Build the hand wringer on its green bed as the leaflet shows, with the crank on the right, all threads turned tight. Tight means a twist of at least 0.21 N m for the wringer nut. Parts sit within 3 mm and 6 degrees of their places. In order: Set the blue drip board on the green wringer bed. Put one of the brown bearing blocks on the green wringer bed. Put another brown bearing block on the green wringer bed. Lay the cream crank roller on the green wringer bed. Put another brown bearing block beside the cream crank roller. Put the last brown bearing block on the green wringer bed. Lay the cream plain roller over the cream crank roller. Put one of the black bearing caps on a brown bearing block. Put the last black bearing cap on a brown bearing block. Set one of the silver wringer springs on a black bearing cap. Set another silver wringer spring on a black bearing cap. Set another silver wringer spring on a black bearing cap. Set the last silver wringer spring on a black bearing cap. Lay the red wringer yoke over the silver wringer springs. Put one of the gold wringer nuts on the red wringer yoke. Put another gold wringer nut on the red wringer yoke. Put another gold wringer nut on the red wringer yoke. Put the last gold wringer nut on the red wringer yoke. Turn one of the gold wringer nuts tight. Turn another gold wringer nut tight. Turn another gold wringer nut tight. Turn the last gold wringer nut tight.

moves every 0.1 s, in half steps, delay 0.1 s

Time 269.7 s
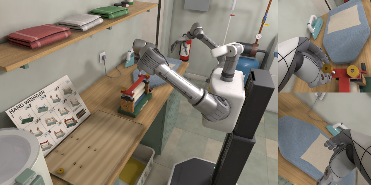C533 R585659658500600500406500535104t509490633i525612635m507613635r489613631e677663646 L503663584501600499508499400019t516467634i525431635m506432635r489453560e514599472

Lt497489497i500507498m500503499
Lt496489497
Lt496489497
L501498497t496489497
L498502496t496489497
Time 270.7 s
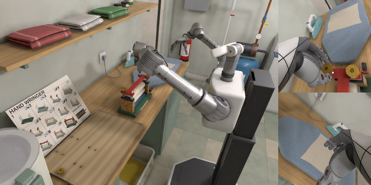C533 R584659657500600500406500535104t509490633i525612635m507613635r489613631e678663646 L502666585501600500508500400020t516468634i527431635m506432635r489453560e513600473

L501510497t496489497
L501510497t496489497
L503508496t496489497
L503506496t496489497
Lt496488497
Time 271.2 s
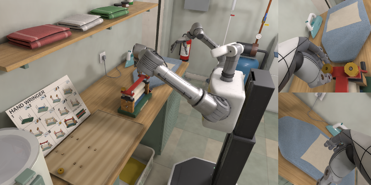C533 R585659657500600500406500535104t509490633i525612635m507613635r489613631e678663646 L502670585501600499508499400020t516468634i527431635m506432635r489453560e513601473

Lt496488497
Lt496488497
Lt496488497
Lt498494498i499503499m500502499
Lt500500499i500500501m500501500
Lt500501500i500499500m500499500
hold
L501488497t500501500i500499499m500498500
L501466497500498500500i500498500m500498500
L491456473500490500500t499505500i500495500m500495500e511474483
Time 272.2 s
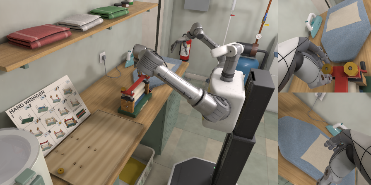C533 R585659657500600500406500535104t509490633i525612635m507613635r489613631e678663646 L502670585501600499508499400023t515470634i527430635m506431635r489453560e513601473

L471466436500478500500t499507500i500493500m500492500r500502505e513460452
L455478406501468502500t499506500i499495500
L449488394501464502500i499497500r500501506
L449494394500462500500r500501506e518466427
L451498397497460499500r500501505e523468436
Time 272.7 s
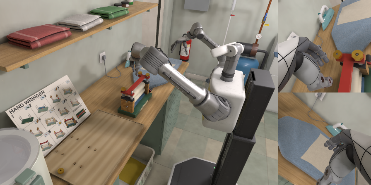C533 R585659657500600500406500535104t509490633i525612635m507613635r489613631e678663646 L494663569500600500528500404037t514476634i526423635m506423635r489455565e516592459

L453500402498460501500r500501504e522474443
L454500404498460501500e520480444
L455502406500460500500e517486450
L454502409498458501500
L456502412498458501500
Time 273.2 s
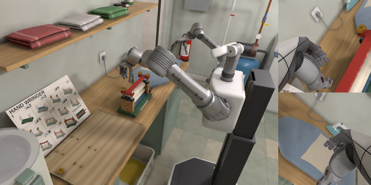C533 R585659657500600500406500535104t509490633i525612635m507613635r489613631e678663646 L481663544501600500560500420038t514477634i526422635m506422635r489456571e522585442

L459504413498460501500
L460504415500460500500e510498463
L460504415500460500500e504510460
L461504417498460501500e496522457
L461508417498460501500e494520463
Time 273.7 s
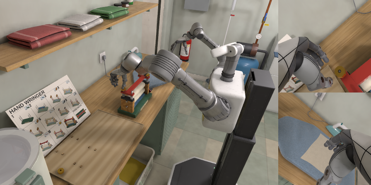C533 R585659657500600500406500535104t509490633i525612635m507613635r489613631e678663646 L469664523501600501585500447038t514477634i526422635m506422635r489456571e524585429

L460506419498460501500e494518467
L461506421498460501500e491526466
L461508421498460501500
L462508418500460500500
L463506420498460501500
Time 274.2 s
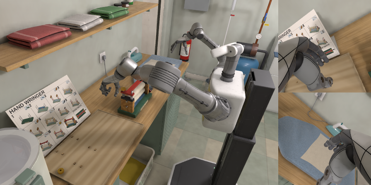C533 R585659657500600500406500535104t509490633i525612635m507613635r489613631e678663646 L459666502500600501598500481038t514477634i526422635m506422635r489456571e523591419

L463506420498460501500e491526478
L461508421498460501500
L460512419500458500500
L461512421500458500500
L463510420498460501500e489520492
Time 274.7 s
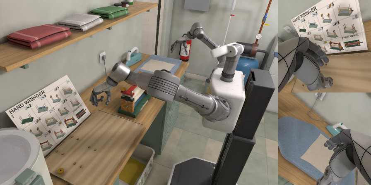C533 R584659657500600500406500535104t509490633i525612635m507613635r489613631e678663646 L448668482500600501599500517038t514477634i526422635m506422635r489456571e522596412

L462510418498460501500e486526491
L462512418498460501500
L460514419500460500500
L460514419498460501500
L461516417498460501500
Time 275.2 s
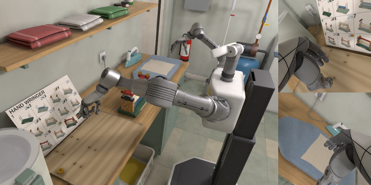C533 R584659657500600500406500535104t509490633i525612635m507613635r489613631e678663646 L437672462500600501586500551038t514477634i526422635m506422635r489456571e520602409

L461518417498460501500
L457520414500460500500e476534506
L457522414500460500500
L456526412498460501500
L455528411498460501500
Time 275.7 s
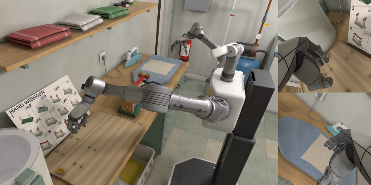C533 R585659657500600500406500535104t509490633i525612635m507613635r489613631e678663646 L426677440500600501562499578038t514477634i526422635m506422635r489456571e516608410

L456532408498460501500
L455538406498460501500e463544537
L455548411499460503500
L457558419499464503500
L469562437498470501500
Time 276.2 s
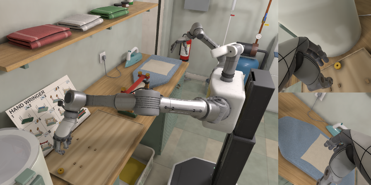C533 R585659657500600500406500535104t509490633i525612635m507613635r489613631e678663645 L414686417500600501530499595038t514477634i526422635m506422635r489456571e507619417

L482556462498478501500
L494536485497488504500
L500516496
L502502499498498501500
hold
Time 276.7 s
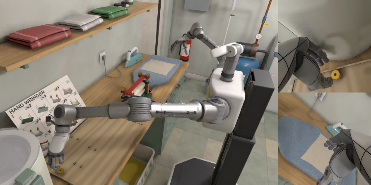C533 R584659657500600500406500535104t509490633i525612635m507613635r489613631e678663645 L409698408500600500513500599038t514477634i526422635m506422635r489456571e502632423

hold
hold
L502516499500502500500
L503534501
L503552501
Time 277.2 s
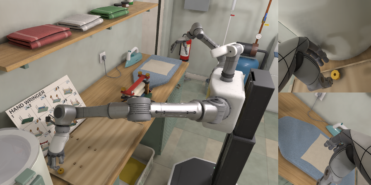C533 R585659657500600500406500535104t509490633i525612635m507613635r489613631e678663645 L409699408500600500513500599038t514477634i526422635m506422635r489456571e501633424

L502556499e493528513
L502548499
L502532499
L502514499
L504504498
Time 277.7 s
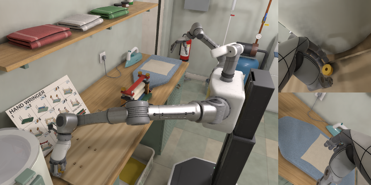C533 R584659657500600500406500535104t509490633i525612635m507613635r489613631e678663645 L408712408500600500513500599038t514477634i526422635m506422635r489456571e500639425

hold
hold
Lt500499500m500501500
Lt501495500i500504500m500504500
Lt501492500i500507500m500508500
Lt502490500i500510500m500510500
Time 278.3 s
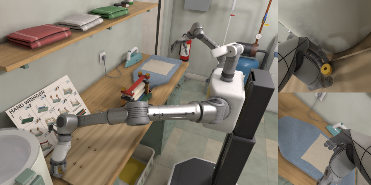C533 R584659657500600500406500535104t509490633i525612635m507613635r489613631e678663645 L408712408500600500513500599033t515474634i526424635m506425635r489456571e500639425

Lt502490500i500511500m500504500
Lt500501500i500498500m500499500
Lt500495498i499499499m500501498r500500498
Lt501488496i499502498m500506497r500500497
L504496498t500492497i499503499m500504498r500500497
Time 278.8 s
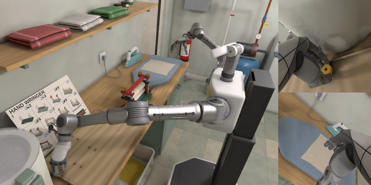C533 R584659657500600500406500535104t509490633i525612635m507613635r489613631e678663645 L408712408500600500513500599022t516468634i525429635m506429635r489456570e500639425

L504482498t500491498i499506499m500507499r500500497
L504462500501502502500t500491498m500507498r500500497
L511438512501508502500t500491498r500500497
L521420527500514500500t500488497i500505499m500507498r500500497
L537418548500520500500t500487497i500505499r500499497
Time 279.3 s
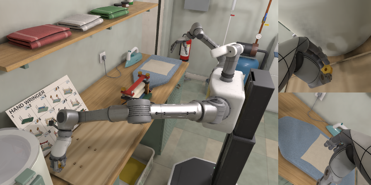C533 R584659657500600500406500535104t509490633i525612635m507613635r489613631e678663645 L410704410499600500517500599020t516467634i525431635m507430635r489456565e501634422

L550426564502524499500t501485496i499506499m500508498r500499497e535422468
L558436576502526499500t501484495i499507498m499510496r500499497
L561444581501526497500t501484495r500499498
L562452583501528497500t501483495i499509497m499511496
L562456583501530497500t501483495i499508498r499498499e528458485
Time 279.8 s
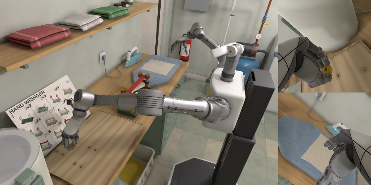C533 R585659657500600500406500535104t509490633i525612635m507613635r489613631e678663645 L423687428499600499538501593019t516467634i526432635m506430635r489455561e511615413

L562460585501530497500t501483495e526462489
L564462588501530497500t501483495e521468493
L564464588501532497500t501483495e519470497
L563466586501532497500t501483495e517472502
L564468588501532497500t501483495e514474506
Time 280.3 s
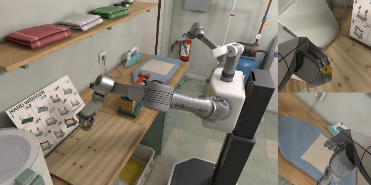C533 R585659657500600500406500535104t509490633i525612635m507613635r489613631e678663645 L439677450499600499562501579019t516467634i526432635m506431635r488453560e518605409

L564470588501534497500t501483495e510476511
L565472590501534497500t501483495e507476514
L567474589502534499500t500483495e505476518
L567474589502532499500t500483495e503478523
L564476588501532497500t500483495e501478529
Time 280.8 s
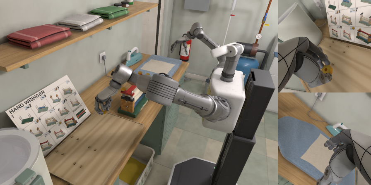C533 R585659657500600500406500535104t509490633i525612635m507613635r489613631e678663646 L456670473499600499582501557019t516467634i526432635m506431635r488453560e521599411

L565476590501532497500t500483495e500478534
L565478590501532497500t500483495e498476539
L565480590502530499500t500483495e498476544
L565482590502530499500t500483495e498476548
L567484589501528497500t500483495
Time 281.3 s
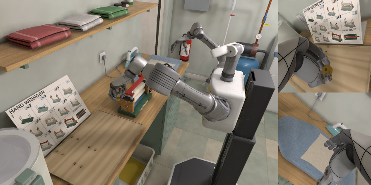C533 R585659657500600500406500535104t509490633i525612635m507613635r489613631e678663646 L473664496499600500594501533019t516467634i526432635m506431635r488453560e522592419

L565484590501526497500t500483495
L564490588502524499500t500483495
L561494581500522500500t500483495
L547504559500516500500t500483495e499488550
L528512535502510499500t500483495
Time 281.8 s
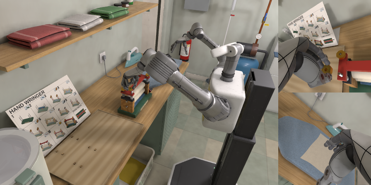C533 R585659657500600500406500535104t509490633i525612635m507613635r489613631e678663646 L489662519499600499599501511019t516467634i526432635m506431635r488453560e521587433

L514510513t500483495
Lt500483495
Lt500483495
Lt500483495
L499498498t500483495
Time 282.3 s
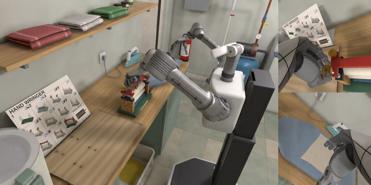C533 R584659657500600500406500535104t509490633i525612635m507613635r489613631e677663646 L491664522499600500600501509019t516467634i526432635m506431635r488453560e521587438

L495498498t500483495
L492500497t500483495
L494502497t499483495
L496506497t499483495
L501508497t499483495
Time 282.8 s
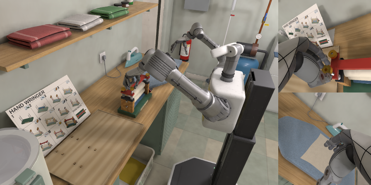C533 R584659657500600500406500535104t509490633i525612635m507613635r489613631e678663646 L490664522500600500600500509019t516467634i526432635m506431635r488453560e521587438

L501510497t499483495
L503510496t499483495
L501510497t499483495
L501512497t499482495
L501510497t499482495
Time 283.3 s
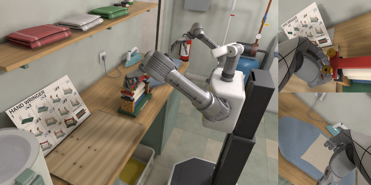C533 R585659657500600500406500535104t509490633i525612635m507613635r489613631e678663646 L490667522500600500600500509019t516467634i526433635m506431635r488453560e519589438

L501508497t499482495
L501508497t499482495
Lt499482494m501509497
Lt499482494
Lt499482494
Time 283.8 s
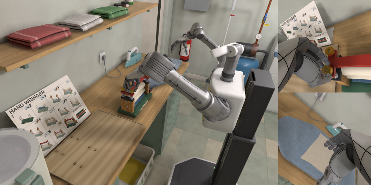C533 R585659657500600500406500535104t509490633i525612635m507613635r489613631e677663646 L490669522499600500600501509019t516468634i526433635m507431635r488453560e518590439

Lt499482494
Lt499482494
Rr500499500 Lt499481494
Rr499479500 Lt499481494
Ri501500500r499445485 Lt499481494i499506498
Rr500436458 Lt499481494
Rr501455444 Lt499481494
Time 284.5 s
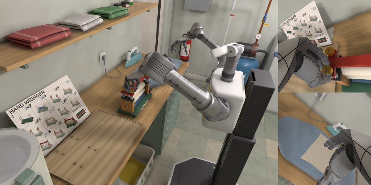C533 R585659657500600500406500535104t509490633i525612635m507613635r487573625e677663646 L490669522499600500600501509019t516468634i526433635m507432635r488453560e518590439

Rr502484457 Lt499481494
Lt499481494
Rr501500494 Lt500481494
Rr500500498 Lt500481494m499509496
Re488510504 Lt500481494
